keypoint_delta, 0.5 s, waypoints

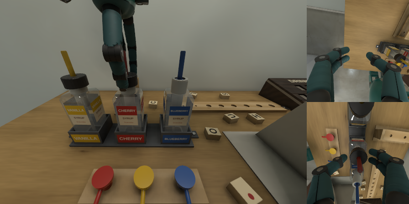R -53 52 197, -1 100 5, -8 -5 100, 51, tips 0 -35 145, 12 34 147, -12 34 146. L -368 -42 249, 0 100 0, 100 0 8, 40, tips 0 29 145, 12 -28 147, -12 -28 146. Base. Head 0 30. Camera 218, 0 50 87, 100 0 0

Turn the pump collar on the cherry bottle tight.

R507501504553501535424499451t500499500i500500500m500501500 L500501500504500501495500500t500500500i500500500m500499500 B500500500 E499500
